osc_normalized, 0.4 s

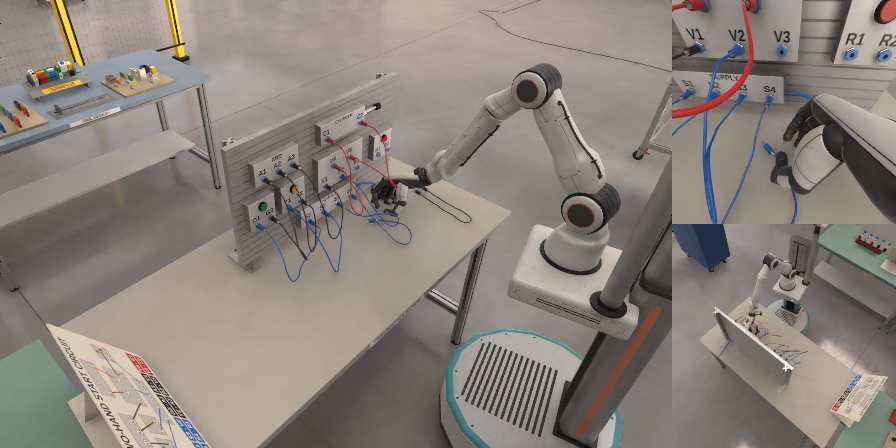R 686 -29 36, 21 51 -83, 93 -38 0, 11, tips 24 44 155, 25 90 157, 9 62 105, -14 57 93, -31 56 84. Base. Camera 130 1257 1093, 39 -68 -63, -86 -50 1

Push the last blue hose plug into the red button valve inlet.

[0.083, 0.157, -0.154, -0.003, 0.004, -0.044, 0.83, 0.000, 0.000, 0.000, 0.000, 0.000, 0.000, 0.000, 0.000, 0.000, 0.000, 0.000, 0.000, 0.000, 0.000, 0.000, 0.000, 0.000, 0.000]
